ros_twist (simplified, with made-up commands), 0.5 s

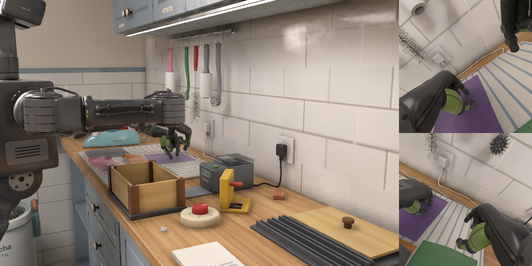R 603 -32 96, 7 24 -97, 96 -28 0, 28, tips 15 17 124, 15 77 125, 7 44 74, -9 40 66, -21 39 60. L 679 96 38, 24 -14 -96, -93 26 -27, 6, tips 17 -30 125, 16 -60 126, 6 -43 75, -10 -40 66, -21 -39 60. Base. Camera -302 -1184 406, 65 74 -17, 75 -66 -1

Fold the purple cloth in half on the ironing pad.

right_twist: {linear: {x: 0.056, y: 0.104, z: -0.021}, angular: {x: 0.00, y: 0.01, z: -0.03}}
right_gripper: {position: 0.028}
right_thumb: {thumb_x: 0.000, thumb_y: 0.000, thumb_z: 0.000}
right_index: {index_x: 0.000, index_y: 0.000, index_z: 0.000}
right_middle: {middle_x: 0.000, middle_y: 0.000, middle_z: 0.000}
right_ring: {ring_x: 0.000, ring_y: 0.000, ring_z: 0.000}
right_little: {little_x: 0.000, little_y: 0.000, little_z: 0.000}
left_twist: {linear: {x: 0.021, y: 0.093, z: 0.046}, angular: {x: -0.07, y: 0.27, z: -0.04}}
left_gripper: {position: 0.017}
left_thumb: {thumb_x: -0.004, thumb_y: 0.006, thumb_z: -0.001}
left_index: {index_x: 0.000, index_y: -0.015, index_z: 0.000}
left_middle: {middle_x: 0.000, middle_y: 0.000, middle_z: 0.000}
left_ring: {ring_x: 0.000, ring_y: 0.000, ring_z: 0.000}
left_little: {little_x: 0.000, little_y: 0.000, little_z: 0.000}
cmd_vel: {linear: {x: 0.000, y: 0.000}, angular: {z: 0.000}}
